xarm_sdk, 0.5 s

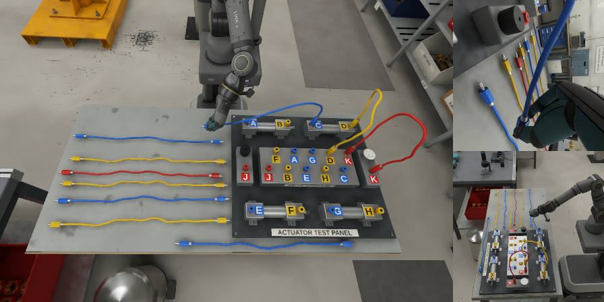R 525 -39 896, -6 -54 -84, 99 -11 0, 2, tips 12 28 105, 13 48 106, 6 38 53. Base. Camera 907 -13 1482, -44 5 -89, 0 100 5
arm.set_servo_cartesian([525.4, -39.1, 895.9, -179.9, 32.6, 83.8])
arm.set_gripper_position(24)
arm.move_thumb(12.2, 28.0, 104.5)
arm.move_index(13.3, 48.0, 105.5)
arm.move_middle(5.8, 37.7, 52.9)
base.move(0.0, 0.0, 0.0)

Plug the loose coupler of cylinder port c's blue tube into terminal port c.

arm.set_servo_cartesian([524.2, 6.2, 976.7, -179.6, 19.0, 95.1])
arm.set_gripper_position(0)
arm.move_thumb(15.9, 56.3, 91.6)
arm.move_index(18.3, 21.0, 91.5)
arm.move_middle(5.8, 37.7, 52.7)
base.move(-0.1, -0.1, 0.0)
